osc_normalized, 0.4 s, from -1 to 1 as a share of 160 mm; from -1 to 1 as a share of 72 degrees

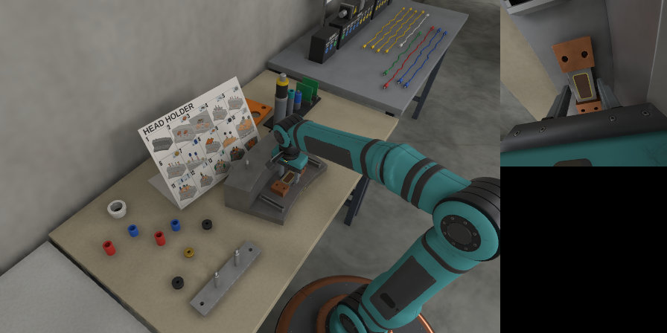R 509 74 55, 6 -10 -99, 83 56 -1, 50. Base. Camera -211 488 949, 65 -24 -72, -35 -94 1

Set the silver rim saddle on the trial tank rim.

[-0.166, 0.198, 0.408, 0.012, 0.004, 0.125, 0.10, 0.000, 0.000, 0.000]
